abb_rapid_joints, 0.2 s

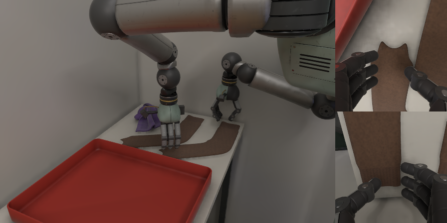R joints 2 6 -18 111 17 -110 -22, 448 -171 853, 2 -1 -100, 91 41 2, 30, tips 0 -24 144, 23 23 146, 0 23 146, -23 23 146. L joints 86 27 -116 100 -65 -7 -52, 465 135 853, -3 2 -100, 83 -56 -4, 40, tips 0 30 145, 23 -28 147, 0 -28 147, -23 -28 147. Torso joints 818. Base. Camera -138 696 1357, 66 -61 -43, -68 -74 0
T_ROB_R: MoveAbsJ [1.6,6.5,-18.1,111.3,16.7,-110.2,-21.6], vmax, fine, tool0;
T_ROB_R: g_MoveTo 29.6;
T_ROB_R: Set_thumb [0.0,-24.4,144.5];
T_ROB_R: Set_index [23.0,22.9,146.3];
T_ROB_R: Set_middle [0.0,22.9,146.3];
T_ROB_R: Set_ring [-23.0,22.9,146.3];
T_ROB_L: MoveAbsJ [85.6,26.6,-115.9,99.6,-64.6,-7.0,-51.8], vmax, fine, tool0;
T_ROB_L: g_MoveTo 39.8;
T_ROB_L: Set_thumb [0.0,29.7,145.1];
T_ROB_L: Set_index [23.0,-27.8,146.6];
T_ROB_L: Set_middle [0.0,-27.8,146.6];
T_ROB_L: Set_ring [-23.0,-27.8,146.6];
Set_torso [818.4];
Set_base [0.0,0.0,0.0];

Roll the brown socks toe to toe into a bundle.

T_ROB_R: MoveAbsJ [1.4,5.5,-17.7,107.6,16.6,-108.0,-22.3], vmax, fine, tool0;
T_ROB_R: g_MoveTo 29.7;
T_ROB_R: Set_thumb [0.0,-24.3,144.5];
T_ROB_R: Set_index [23.0,23.4,146.1];
T_ROB_R: Set_middle [0.0,23.4,146.2];
T_ROB_R: Set_ring [-23.0,23.4,146.2];
T_ROB_L: MoveAbsJ [83.3,25.2,-116.9,96.4,-63.0,-8.0,-53.7], vmax, fine, tool0;
T_ROB_L: Set_thumb [0.0,29.3,145.0];
T_ROB_L: Set_index [23.0,-27.6,147.0];
T_ROB_L: Set_middle [0.0,-27.6,147.0];
T_ROB_L: Set_ring [-23.0,-27.6,147.0];
